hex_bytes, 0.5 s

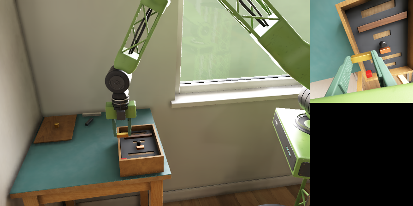R -131 570 847, -1 100 0, 99 1 12, 45. Base. Camera 681, 0 45 89, 100 0 0

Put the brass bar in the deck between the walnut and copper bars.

921B0B9B57F47F7799AA4800800800
